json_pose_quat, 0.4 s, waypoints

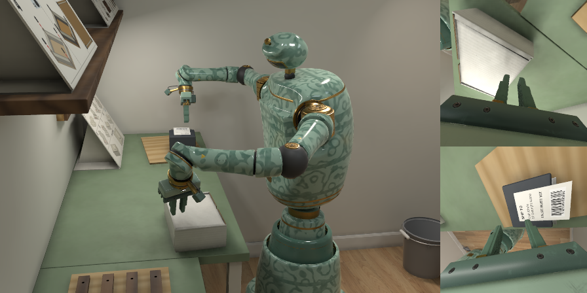R 396 -490 153, 4 37 -93, -11 -92 -37, 47. L 559 334 123, 1 -39 -92, 96 25 -10, 19. Base. Camera 737 1585 766, -22 -92 -33, -97 23 2
{"right": {"position": [0.396, -0.490, 0.153], "rotation": [0.190, -0.980, 0.056, -0.009], "gripper": 0.047}, "left": {"position": [0.559, 0.334, 0.123], "rotation": [0.124, 0.590, 0.782, -0.158], "gripper": 0.019}, "base": [0.000, 0.000, 0.000]}

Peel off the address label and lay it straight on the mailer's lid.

{"right": {"position": [0.396, -0.489, 0.154], "rotation": [0.190, -0.980, 0.056, -0.010]}, "left": {"position": [0.559, 0.336, 0.123], "rotation": [0.125, 0.590, 0.782, -0.158]}, "base": [0.011, -0.040, 0.000]}
